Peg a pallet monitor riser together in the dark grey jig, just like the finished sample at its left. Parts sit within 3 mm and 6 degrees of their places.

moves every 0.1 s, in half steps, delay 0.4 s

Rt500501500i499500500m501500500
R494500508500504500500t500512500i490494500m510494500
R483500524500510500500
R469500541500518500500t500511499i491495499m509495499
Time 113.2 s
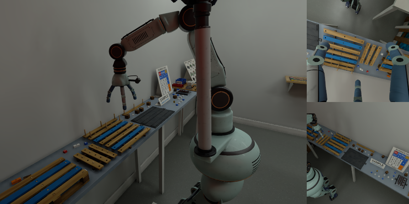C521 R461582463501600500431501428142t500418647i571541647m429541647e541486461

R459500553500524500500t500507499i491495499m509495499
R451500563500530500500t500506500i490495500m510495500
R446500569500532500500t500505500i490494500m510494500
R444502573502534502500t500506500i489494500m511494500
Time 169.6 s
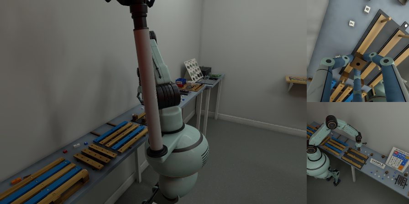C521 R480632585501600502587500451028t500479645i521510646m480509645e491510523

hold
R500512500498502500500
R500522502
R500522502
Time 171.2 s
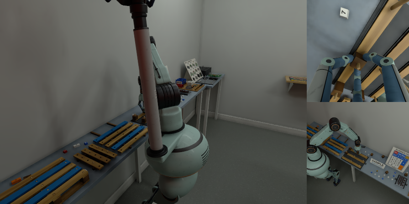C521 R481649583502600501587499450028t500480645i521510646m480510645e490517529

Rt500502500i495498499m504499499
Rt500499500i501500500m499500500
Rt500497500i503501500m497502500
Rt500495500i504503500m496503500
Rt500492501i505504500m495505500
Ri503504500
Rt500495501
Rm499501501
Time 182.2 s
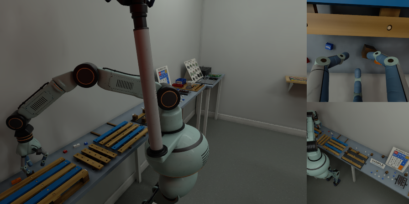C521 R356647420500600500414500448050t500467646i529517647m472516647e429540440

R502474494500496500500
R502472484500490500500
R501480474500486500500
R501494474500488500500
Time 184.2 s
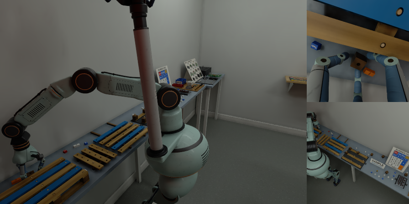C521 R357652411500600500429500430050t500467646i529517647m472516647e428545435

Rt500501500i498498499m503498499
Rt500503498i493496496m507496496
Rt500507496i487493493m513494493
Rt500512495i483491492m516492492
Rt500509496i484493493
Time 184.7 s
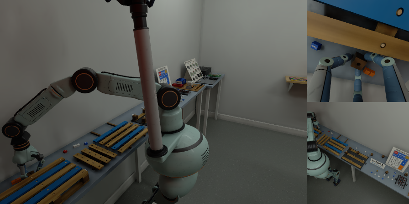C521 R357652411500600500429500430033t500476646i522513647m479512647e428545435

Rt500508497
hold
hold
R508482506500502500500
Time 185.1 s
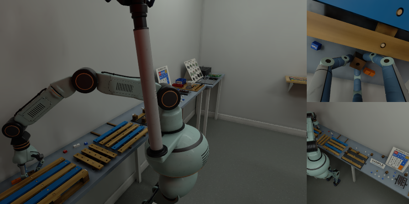C521 R357652411500600500429500430029t500479645i521510645m480510645e428545435

R516462514500506500500
R531444527500512500500
R547436539500516500500
R561436551500520500500
R567442558500522500500
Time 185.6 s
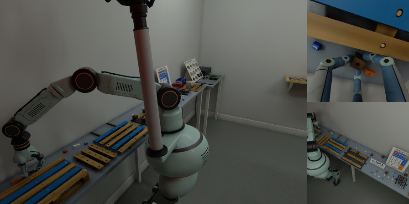C521 R358651412500600500428500430028t500479645i521510645m480510645e429543436

R573452562500522498500
R579464566502522498500
R580478568502522498500
R580488568500522498500
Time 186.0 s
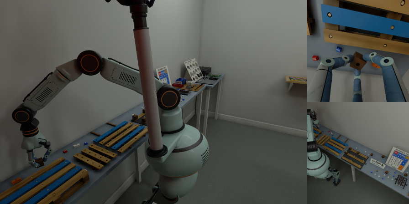C521 R367637420499600500420499439028t500479645i521510645m480510645e436525442

R582496570500522498500
R582500570500520498500
R580500570500520498500i484494493m516494493
R580500568500520498500
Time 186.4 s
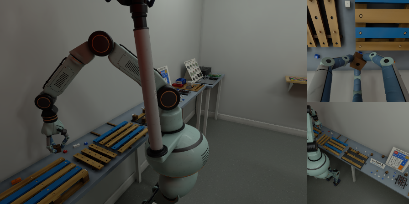C521 R384629434498600500412499453028t500479645i521510645m480510645e448508450

R582500570502522498500
R580500570502522500500
R580500568500520500500
R582500568500520498500
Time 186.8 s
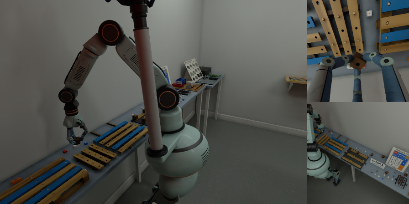C521 R402629449499600500405499468028t500479645i521510645m480510645e458499458

R582500570502520498500
R580500570502520500500
R582500570500522500500
R582500570500522498500
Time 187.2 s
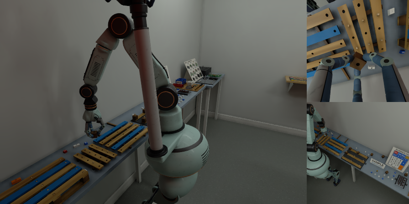C521 R420629465498600500401498484028t500479645i521511645m480510645e468492465

R582500570502520498500
R580500570502520498500
R572500568502518498500t500507497i483495493m517495492
R543500545500512498500
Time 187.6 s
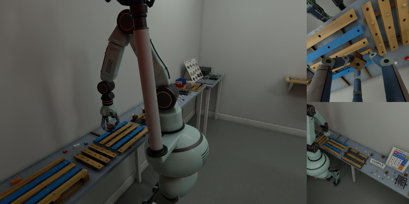C521 R438629480498600500400498500028t500479645i521511645m480510645e478488471

R514500516
R500500502502500498500
hold
hold
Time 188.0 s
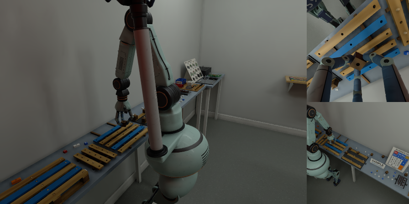C521 R456628495498600500401498515028t500479645i521511645m480510645e486486476

R506502508500502498500
R512502514500504498500
R508502512
hold
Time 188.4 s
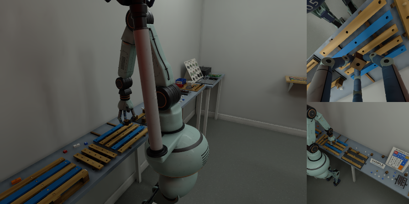C521 R458628497499600500401499517028t500479645i521511645m480510645e486485477

R500500500
hold
hold
R510500510500502500500
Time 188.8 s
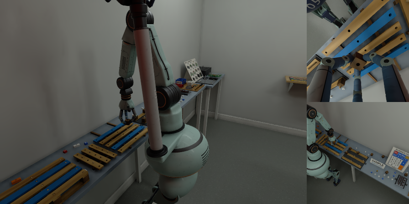C521 R459629499499600500402499519028t500479644i521511645m480510645e486486478

R518502518500504500500
R514502514
hold
Rt500506498m518496493
hold
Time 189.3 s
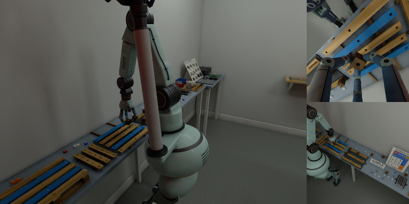C521 R460629500500600500402500519028t500479644i521511645m480510645e487486478

hold
hold
R500512500m518495492
R500524500
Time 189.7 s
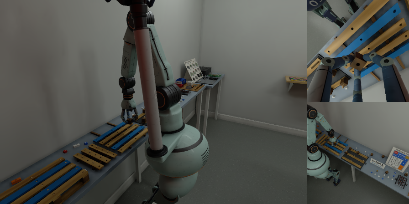C521 R462629501500600500402500521028t500479645i521511645m480510645e487486479

R498526502
R500524502
R500514500
hold
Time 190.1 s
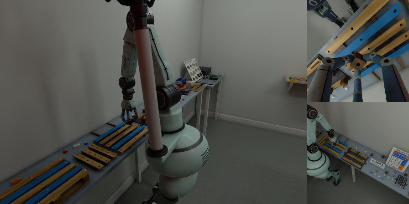C521 R462630501500600500402500521028t500480645i521511645m480511646e486486480

R500500500
Ri482495493
R500500502498502500500i482495492
R504500504
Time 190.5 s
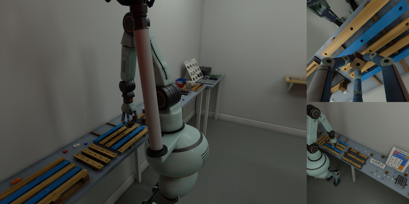C521 R462635502500600500402500521028t500480645i521511645m480511646e481489483

R510500508500502498500
R512500510500502498500
R508500508500502500500
R504500504500502500500
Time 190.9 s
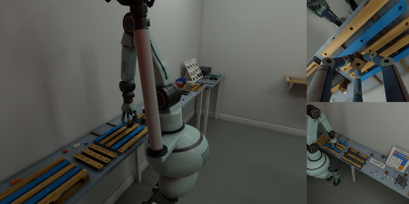C521 R462635502500600500402500521028t500480645i521511646m480511646e481489484

hold
Rt500505498
hold
hold
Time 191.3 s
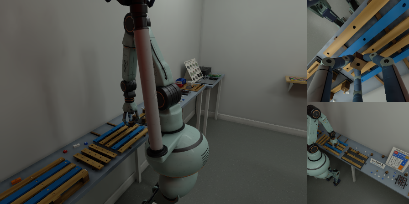C521 R464635504500600499403500523028t500480645i521511646m480511646e482489485

R508494518500504500500
R517488538500508500500
R531484557502512500500
R542482571502516500500
R558484571502518500500
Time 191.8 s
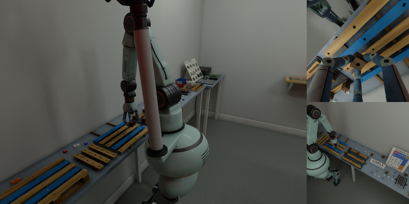C521 R464635504500600499403500523028t500480645i521511646m480511646e482489485

R572490570502518500500i481495492
R583496560502518500500
R589500548502518500500m518495491
R587506536502518500500m518495492
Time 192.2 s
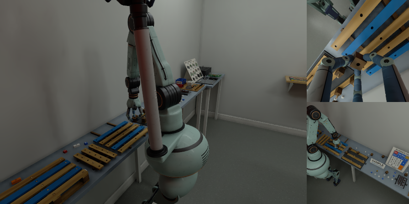C521 R470632515500600500405500532028t500480645i521511646m480511646e487488487

R577508526502514498500
R558508513502510498500i482495492
R540508507502508498500
R522506502
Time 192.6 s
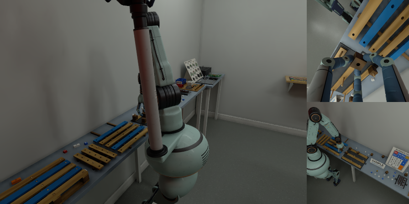C521 R487630528498600500410498544028t500480645i521512646m480511646e495488493

hold
hold
hold
R498512498
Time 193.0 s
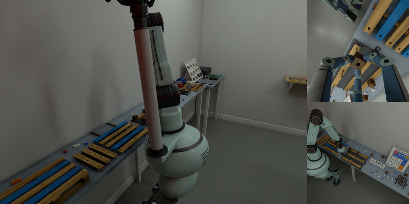C521 R499632532498600501414497552028t500480645i521512646m480511646e500489497

R496522498498498500500
R496522500i481495492
R498518500t500504499
R500520498500498500500
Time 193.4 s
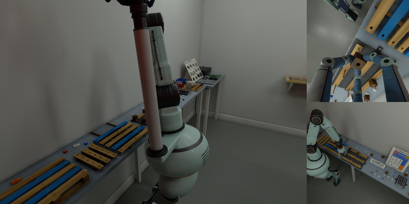C521 R501632532499600502415498552028t500480645i521512646m480511646e501489497

R500522500
R500534500
R500542500t500505498m518496492
R500542500
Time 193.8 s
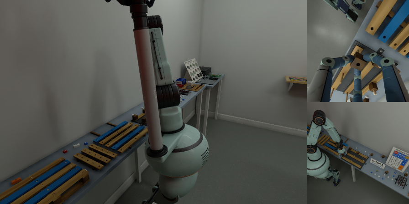C521 R500636532499600501414498552028t500480645i521512646m480511646e499492502

R502534500
R502520500i482495492
hold
Rt500504498
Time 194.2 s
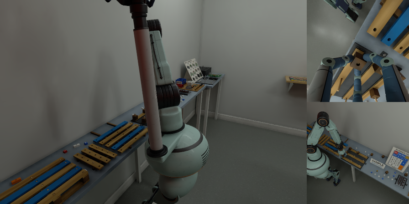C521 R500643532499600501414498551028t500479645i521511646m480511646e498497510

hold
R500500500
hold
hold
